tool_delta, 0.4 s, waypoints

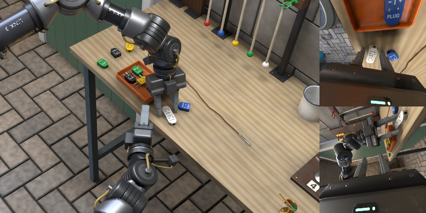R 32 1045 894, 5 0 100, 0 100 0, 34. L 101 1144 1007, 11 96 -26, 92 0 39, 42. Camera 1163, 5 75 66, 100 -7 0

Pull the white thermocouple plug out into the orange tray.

R500500500 L500500499500500500461
